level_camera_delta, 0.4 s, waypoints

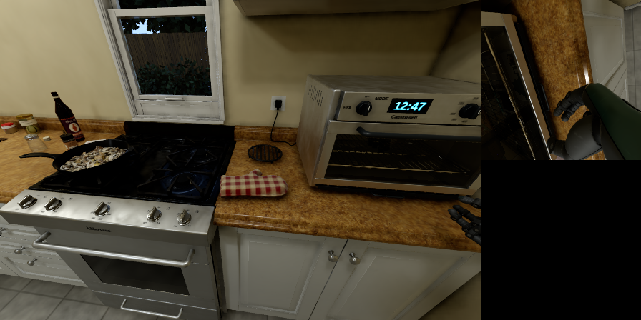R 534 322 312, -41 -2 91, 36 92 18, 32, tips 15 23 124, 24 70 126, 6 70 125, -10 40 66, -22 39 60. Base. Head 16 31. Camera 1380, 0 52 86, 100 0 0

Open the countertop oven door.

R437420522511479534499t500500500i500500500m500500500r500500500l501500499 B500500500
